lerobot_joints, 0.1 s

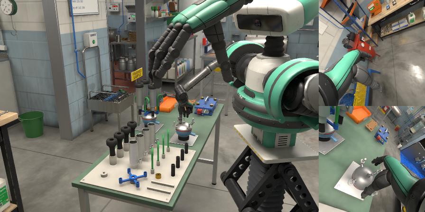R joints 77 105 -117 99 -128 70 -51, 167 -662 131, -2 3 -100, -46 -89 -1, 96, tips 15 -13 123, 23 105 124, 5 105 126, -10 42 57, -22 41 52. L joints 15 114 20 89 112 -87 7, 382 458 668, 0 1 -100, -100 0 0, 96, tips 15 12 123, 21 -106 124, 4 -106 125, -13 -107 122, -28 -104 102. Torso joints 385. Base. Camera 486 902 780, -11 -94 -34, -99 11 -1
{"right_j1.pos": 77.4, "right_j2.pos": 105.4, "right_j3.pos": -117.0, "right_j4.pos": 98.7, "right_j5.pos": -128.1, "right_j6.pos": 69.9, "right_j7.pos": -51.4, "right_grip.pos": 100, "right_thumb_x.pos": 15.4, "right_thumb_y.pos": -12.8, "right_thumb_z.pos": 122.5, "right_index_x.pos": 23.4, "right_index_y.pos": 105.1, "right_index_z.pos": 124.1, "right_middle_x.pos": 5.4, "right_middle_y.pos": 105.2, "right_middle_z.pos": 125.6, "right_ring_x.pos": -10.1, "right_ring_y.pos": 42.3, "right_ring_z.pos": 57.1, "right_little_x.pos": -22.3, "right_little_y.pos": 41.2, "right_little_z.pos": 52.0, "left_j1.pos": 15.4, "left_j2.pos": 113.9, "left_j3.pos": 20.3, "left_j4.pos": 88.7, "left_j5.pos": 111.9, "left_j6.pos": -86.7, "left_j7.pos": 6.6, "left_grip.pos": 100, "left_thumb_x.pos": 15.0, "left_thumb_y.pos": 12.0, "left_thumb_z.pos": 123.1, "left_index_x.pos": 21.1, "left_index_y.pos": -105.7, "left_index_z.pos": 124.2, "left_middle_x.pos": 4.0, "left_middle_y.pos": -106.2, "left_middle_z.pos": 125.3, "left_ring_x.pos": -12.6, "left_ring_y.pos": -106.9, "left_ring_z.pos": 121.5, "left_little_x.pos": -28.2, "left_little_y.pos": -104.4, "left_little_z.pos": 102.2, "t1.pos": 385.1, "forward.pos": 0.0, "left.pos": 0.0, "turn_left.pos": 0.0}

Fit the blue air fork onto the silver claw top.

{"right_j1.pos": 78.0, "right_j2.pos": 106.3, "right_j3.pos": -111.3, "right_j4.pos": 106.0, "right_j5.pos": -128.1, "right_j6.pos": 78.8, "right_j7.pos": -49.7, "right_grip.pos": 100, "right_thumb_x.pos": 15.3, "right_thumb_y.pos": -12.7, "right_thumb_z.pos": 122.5, "right_index_x.pos": 23.4, "right_index_y.pos": 106.7, "right_index_z.pos": 123.9, "right_middle_x.pos": 6.3, "right_middle_y.pos": 106.3, "right_middle_z.pos": 125.6, "right_ring_x.pos": -10.1, "right_ring_y.pos": 40.3, "right_ring_z.pos": 63.1, "right_little_x.pos": -21.3, "right_little_y.pos": 40.2, "right_little_z.pos": 54.9, "left_j1.pos": 15.0, "left_j2.pos": 114.0, "left_j3.pos": 20.4, "left_j4.pos": 88.5, "left_j5.pos": 112.0, "left_j6.pos": -86.6, "left_j7.pos": 6.5, "left_grip.pos": 100, "left_thumb_x.pos": 15.0, "left_thumb_y.pos": 12.0, "left_thumb_z.pos": 123.1, "left_index_x.pos": 21.1, "left_index_y.pos": -105.7, "left_index_z.pos": 124.2, "left_middle_x.pos": 4.0, "left_middle_y.pos": -106.2, "left_middle_z.pos": 125.3, "left_ring_x.pos": -12.6, "left_ring_y.pos": -106.9, "left_ring_z.pos": 121.5, "left_little_x.pos": -28.2, "left_little_y.pos": -104.4, "left_little_z.pos": 102.2, "t1.pos": 385.1, "forward.pos": 0.0, "left.pos": 0.1, "turn_left.pos": 0.0}
